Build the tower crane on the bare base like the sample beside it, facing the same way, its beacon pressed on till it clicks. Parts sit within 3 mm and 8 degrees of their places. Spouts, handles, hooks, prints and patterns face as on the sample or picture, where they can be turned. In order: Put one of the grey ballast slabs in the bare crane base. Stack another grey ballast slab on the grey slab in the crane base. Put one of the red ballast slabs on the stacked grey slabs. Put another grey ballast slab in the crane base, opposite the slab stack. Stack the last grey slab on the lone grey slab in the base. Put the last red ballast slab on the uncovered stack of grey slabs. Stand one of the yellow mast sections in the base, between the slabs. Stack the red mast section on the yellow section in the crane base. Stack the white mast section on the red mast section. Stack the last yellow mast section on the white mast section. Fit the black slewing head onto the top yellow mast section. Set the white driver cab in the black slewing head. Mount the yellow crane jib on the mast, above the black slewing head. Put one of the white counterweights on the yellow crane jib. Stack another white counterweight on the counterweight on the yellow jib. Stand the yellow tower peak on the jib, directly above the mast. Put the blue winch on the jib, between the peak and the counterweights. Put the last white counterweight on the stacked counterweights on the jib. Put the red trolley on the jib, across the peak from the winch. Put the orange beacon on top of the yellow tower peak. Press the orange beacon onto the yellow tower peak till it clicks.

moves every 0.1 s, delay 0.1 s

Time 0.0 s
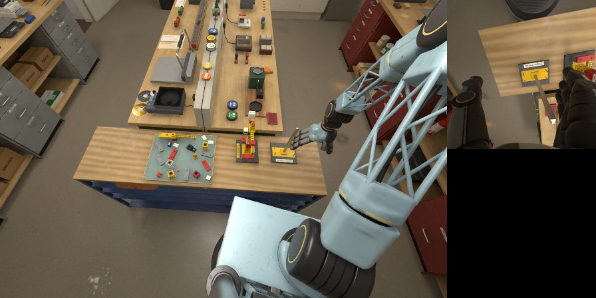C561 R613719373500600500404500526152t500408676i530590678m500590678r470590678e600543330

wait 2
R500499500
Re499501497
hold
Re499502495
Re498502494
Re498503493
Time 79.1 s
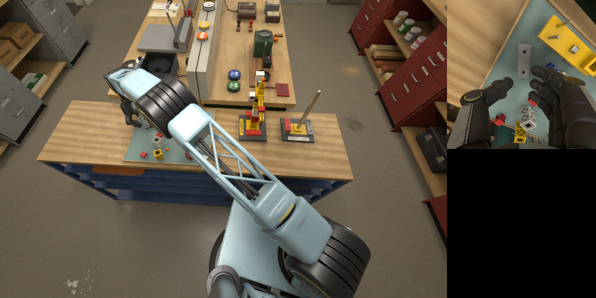C561 R394708404500600500588500547033t500471676i530527678m500527678r470527678e465591326

R503505500500499501500
R505511501
R504515501
R501516500
R500514500
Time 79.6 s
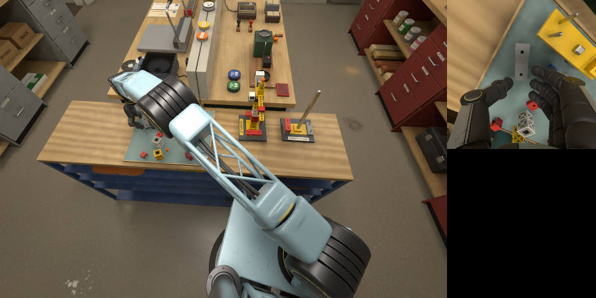C561 R395714404499600500588501548033t500471676i530527678m500527678r470527678e466593327

R500509500t500501500i500499500m500499500r500499500
R500504500t500504500i500496500m500496500r500496500
hold
Rt500504500i500496500m500496500r500496500
Rt500504500i500496500m500496500r500496500
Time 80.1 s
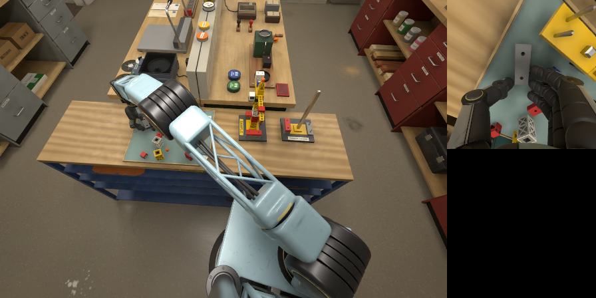C561 R395716405499600500588501548028t500473676i530524678m500524678r470524678e465595328

Rt500505500i500496500m500496500r500496500
Rt500500501i500496500m500499500r500496500
Rt500499500i500501500m500501500r500496500
Rr500496501
Rr500496501
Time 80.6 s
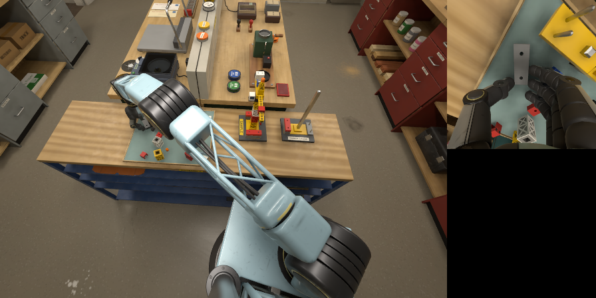C561 R395716405499600500588501548027t500473676i530523678m500523678r470518678e465595328

Rr500496500
Rr500495500
Rr500494500
Rr500495500
Rr500495500
Rr500495500
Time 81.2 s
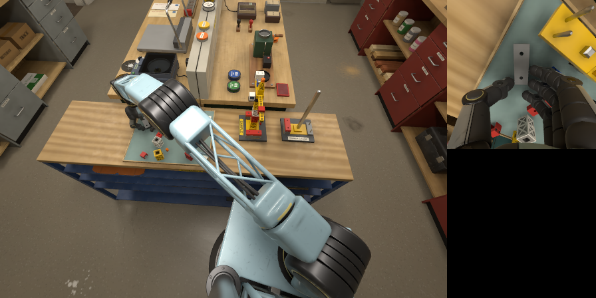C561 R395716405499600500588501548028t500473676i530523678m500524678r470511678e465595328

Rt500506498i500497499m500497499r500498499
Rt500512496i500494498m500494498r500496497
R501501499t500517494i500491497m500491497r500494496
R502493499
R504482498i500493498m500491497r500497499
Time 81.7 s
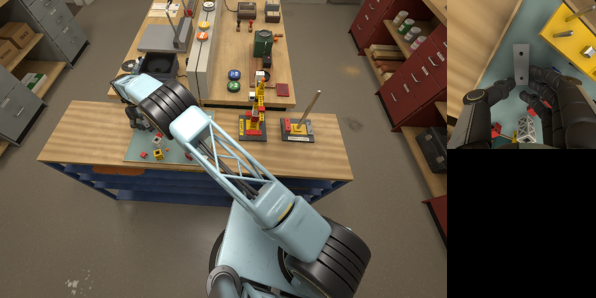C561 R395716404499600500588501548023t500477675i530521677m500523677r470505675e466594328

R516466496t500512496m500489497e505463489
R530456494
R539455492i500492498r500499500
R544459492
R548461491
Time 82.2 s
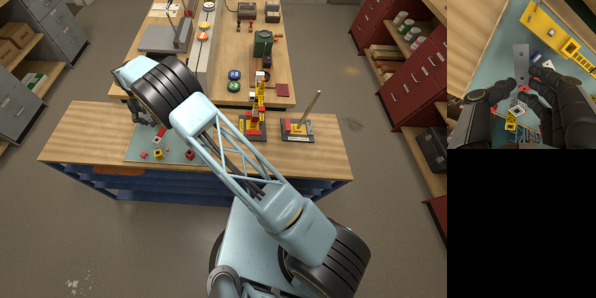C561 R408697402499600500588501548023t500478675i530521677m500524678r470503675e474568322

R552460489
R556460488500501499500
R559462488500502499500
R560463487499506500500
R561464488499512500500
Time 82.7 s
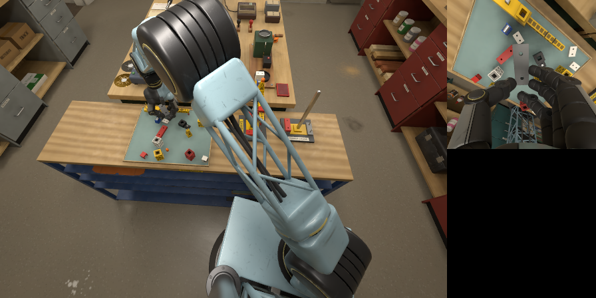C561 R438676395498600501589501546023t500478675i530521678m500524678r470502675e493540312

R563466488498516500500
R563468487498518501500
R564469488499519501500
R565470487499520501500
R565473486499520501500
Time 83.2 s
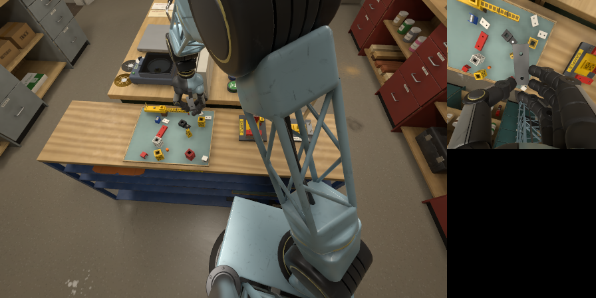C561 R468660389496600501598504519023t500478675i530521678m500524678r470502675e509524302

R566476487499519501500
R567478486499516500500
R568480486499512500500
R569484486499507500500
R570488487
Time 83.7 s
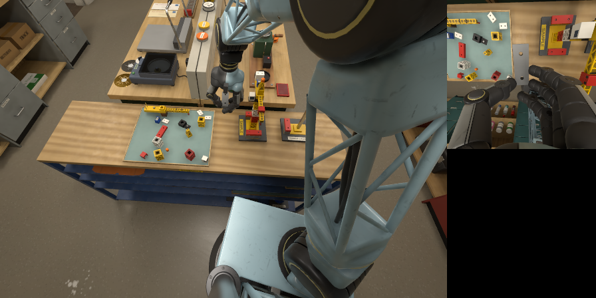C561 R508646381493600502599507487023t500478675i530521678m500524678r470502675e533509286

R570492487
R569495487
R570500487
R570505488
R569510489
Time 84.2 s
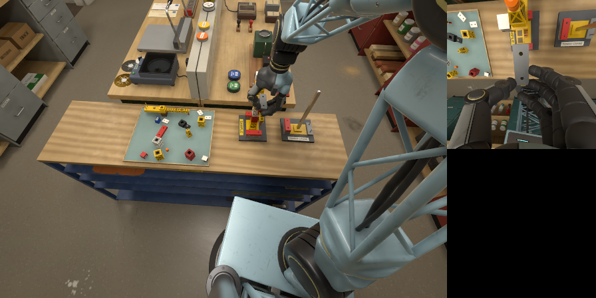C561 R546644374493600501599507486023t500478675i530521678m500524678r470502675e546505280

R568515491
R567521493e508506519
R565526495i500491497m500488496e507509527
R562531499
R560537504
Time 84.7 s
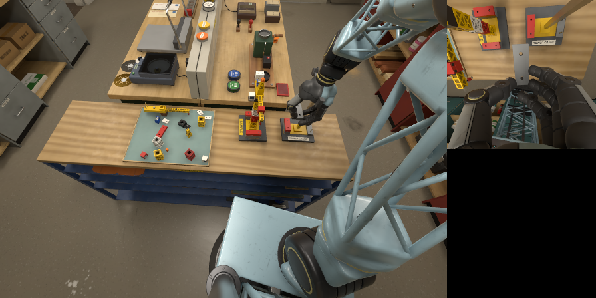C561 R583655369493600501599507486023t500478675i530521678m500524678r470502675e552509292

R554542510
R547546515
R540548520
R533549524
R527550528
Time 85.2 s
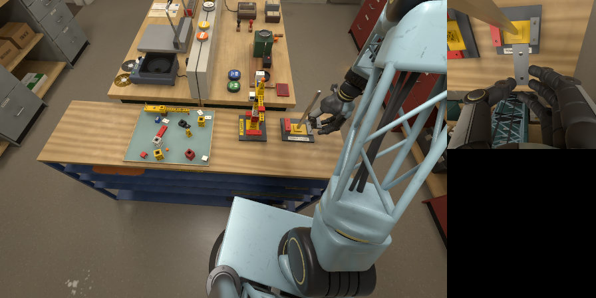C561 R609679376494600500599506486023t500478675i530521678m500524678r470502675e564525321

R521550531
R515546531
R507533523
R502519514
R499507507
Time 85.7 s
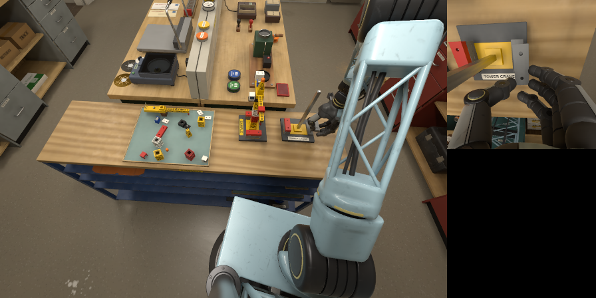C561 R618702390494600500599506486023t500478675i530521678m500524678r470502675e572542339

hold
hold
R500500500501500500500
R500500500
R498499499501500500500
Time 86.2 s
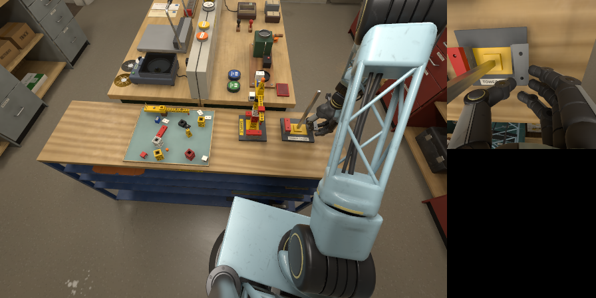C561 R618703391494600501599506486023t500478675i530521678m500524678r470502675e572542339

R493497498502501500500
R490497498503502500500
R493500499
R498503500
R500505501
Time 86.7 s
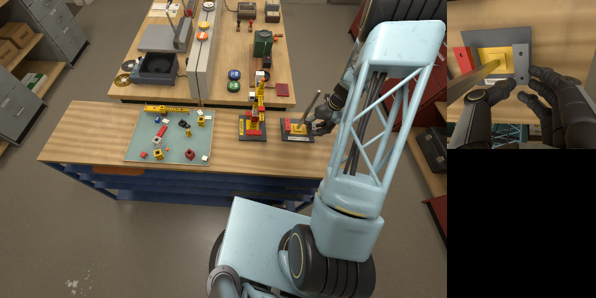C561 R615703391494600504599506484023t500478675i530521678m500524678r470502675e572540337

R500505500
R500506500
R500508500
R500510500
R500510500
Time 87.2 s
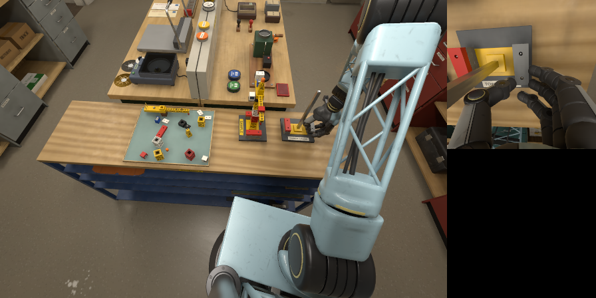C561 R615707391494600504599506484023t500478675i530521678m500524678r470502675e573543339

R500508500
R500505500
hold
hold
Rt500508497i500495498m500492498
